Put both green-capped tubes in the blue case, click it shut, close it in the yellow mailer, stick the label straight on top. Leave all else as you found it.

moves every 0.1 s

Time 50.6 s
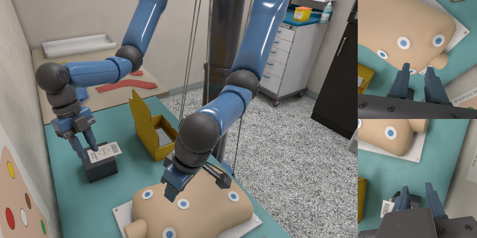C536 R435621375522596484440501420030e456579456 L498626346479597516440500420029e548581407

hold
R501500501500500501500
hold
B499500499
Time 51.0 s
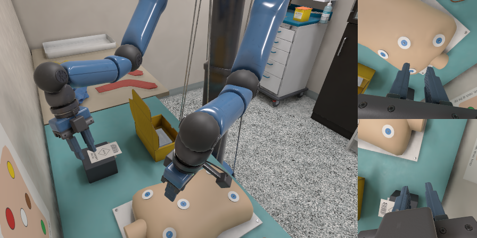C536 R435620375521597484440500420030e456579455 L498625346479597515440500420029e548581407

B493501493
B482503481
B469507468
B458510457
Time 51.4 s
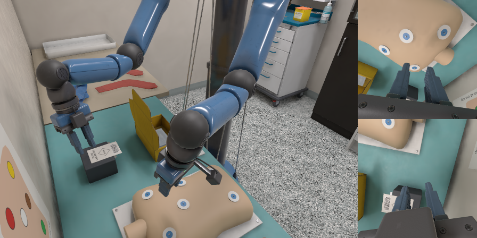C536 R432622382520597484437501422030e458579466 L494627351480596517437501422029e547581412

B449512449
B443513443
B441514440
B443514440
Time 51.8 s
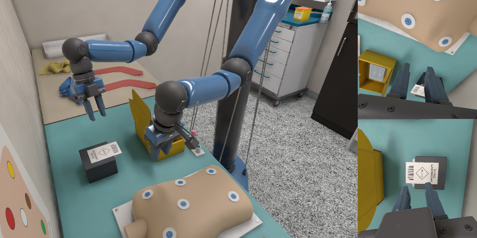C536 R431620426517596480423500436030e469579499 L486625384483597520423500436029e548581431

B447513443
B453512450
B461509459
B471506470
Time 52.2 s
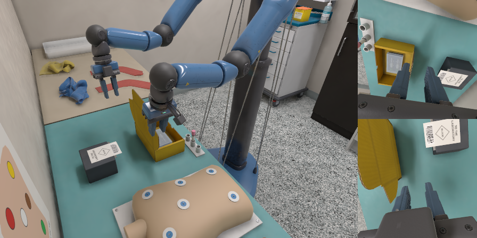C536 R435620460513596477414500449030e484579527 L482625410486597522414500449029e551581447

B484503483
hold
hold
hold
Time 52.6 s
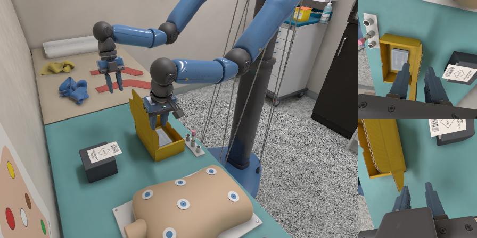C536 R436620467512597477413500451030e487579532 L482625415487597522413500451029e552581450

hold
hold
hold
hold
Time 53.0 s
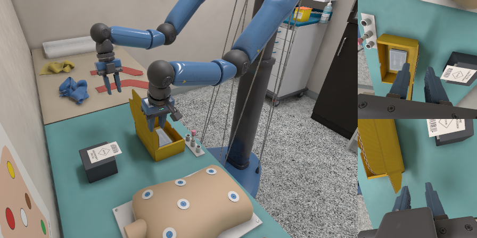C536 R435621466513597477413500451030e487579531 L481626414487597523413500451029e551581450

hold
hold
hold
R505503503
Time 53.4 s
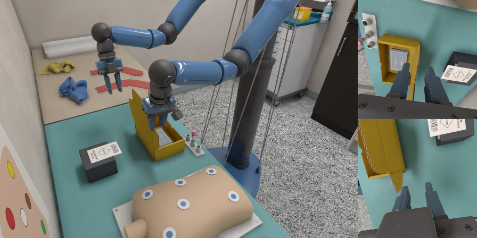C536 R435621466513597477413500451030e487579532 L482626414487597523413500451029e552581450

R513504508
R521507513
R525509516
R521509514
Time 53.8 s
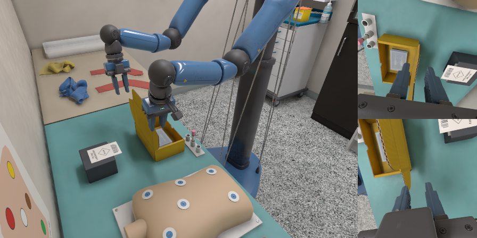C536 R443624471512597477413500451030e494587536 L482625415487597523413500451029e551581450

R514507509
R507504504501499499500
hold
hold
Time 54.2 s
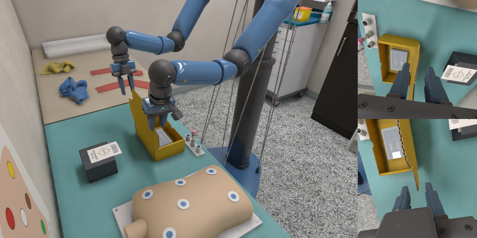C536 R447626474513597478413501450030e497590539 L482625415487597523413500451029e551581450

hold
hold
hold
hold
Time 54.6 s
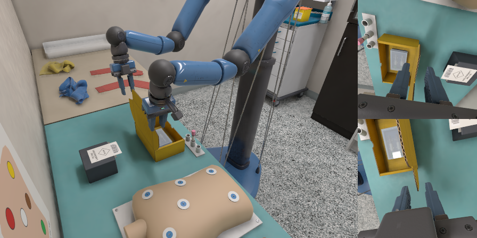C536 R447626474513597478413501450030e496590538 L482625415487597523413500451029e551581450

R501499501
hold
hold
hold
